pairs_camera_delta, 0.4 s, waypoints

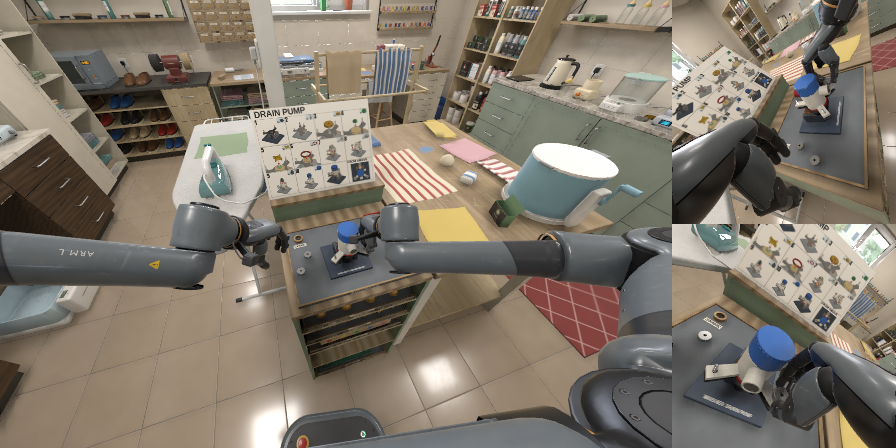R 92 60 650, -1 70 71, -14 -71 69, 17, tips 17 30 123, 25 64 124, 6 63 124, -14 43 57. L -158 79 563, 0 70 71, -45 64 -62, 42, tips 17 -17 123, 26 -76 124, 6 -76 124, -13 -40 67. Base. Head -6 46. Camera 619, 0 -70 -71

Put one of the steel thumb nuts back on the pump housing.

R: position x=+0 y=+3 z=+4 grip=-15 thumb thumb_x=+1 thumb_y=+7 thumb_z=-2 index index_x=+0 index_y=-5 index_z=-1 middle middle_x=+0 middle_y=-2 middle_z=+0 ring ring_x=+0 ring_y=+0 ring_z=+0 | L: position x=+0 y=+0 z=+0 grip=+1 thumb thumb_x=+0 thumb_y=+0 thumb_z=+0 index index_x=+0 index_y=+0 index_z=+0 middle middle_x=+0 middle_y=+0 middle_z=+0 ring ring_x=+0 ring_y=+0 ring_z=-1 | base forward=+0 left=+0 turn_left=+0.0 | head pan=-0.1 tilt=-0.1
